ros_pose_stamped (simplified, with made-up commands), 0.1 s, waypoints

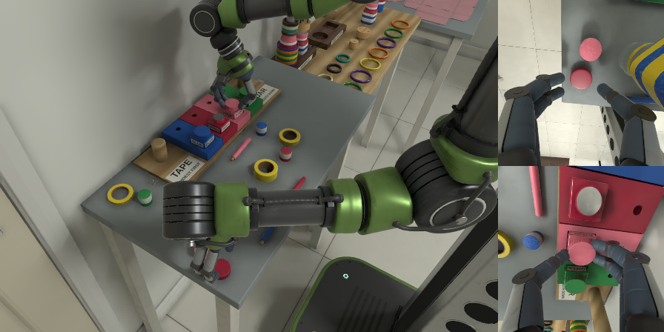R 592 -29 74, 7 1 -100, 97 24 7, 30, tips 0 -24 144, 12 23 146, -12 23 146. L 359 359 48, 1 2 -100, 1 -100 -2, 47, tips 0 33 145, 12 -31 146, -12 -32 146. Base. Camera 135 650 689, 35 -60 -72, -84 -53 3
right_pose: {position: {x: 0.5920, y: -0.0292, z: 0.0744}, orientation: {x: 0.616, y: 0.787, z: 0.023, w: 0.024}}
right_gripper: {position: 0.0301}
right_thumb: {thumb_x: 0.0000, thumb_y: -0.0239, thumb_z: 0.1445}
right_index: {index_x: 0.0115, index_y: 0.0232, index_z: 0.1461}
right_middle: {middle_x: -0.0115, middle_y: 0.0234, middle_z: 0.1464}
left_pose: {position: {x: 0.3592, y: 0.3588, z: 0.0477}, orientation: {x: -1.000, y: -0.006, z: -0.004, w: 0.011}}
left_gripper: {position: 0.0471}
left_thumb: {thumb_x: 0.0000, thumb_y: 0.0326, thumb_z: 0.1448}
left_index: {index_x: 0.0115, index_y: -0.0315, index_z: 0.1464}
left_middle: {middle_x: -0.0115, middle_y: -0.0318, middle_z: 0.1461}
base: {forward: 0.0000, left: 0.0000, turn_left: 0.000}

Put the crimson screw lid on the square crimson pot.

right_pose: {position: {x: 0.5919, y: -0.0287, z: 0.0732}, orientation: {x: 0.914, y: 0.404, z: 0.011, w: 0.027}}
right_gripper: {position: 0.0158}
right_thumb: {thumb_x: 0.0000, thumb_y: -0.0055, thumb_z: 0.1376}
right_index: {index_x: 0.0115, index_y: 0.0080, index_z: 0.1415}
right_middle: {middle_x: -0.0115, middle_y: 0.0085, middle_z: 0.1415}
left_pose: {position: {x: 0.3593, y: 0.3585, z: 0.0478}, orientation: {x: -1.000, y: -0.006, z: -0.003, w: 0.011}}
left_gripper: {position: 0.0472}
left_thumb: {thumb_x: 0.0000, thumb_y: 0.0327, thumb_z: 0.1448}
left_index: {index_x: 0.0115, index_y: -0.0317, index_z: 0.1464}
left_middle: {middle_x: -0.0115, middle_y: -0.0321, middle_z: 0.1461}
base: {forward: 0.0002, left: -0.0006, turn_left: 0.000}
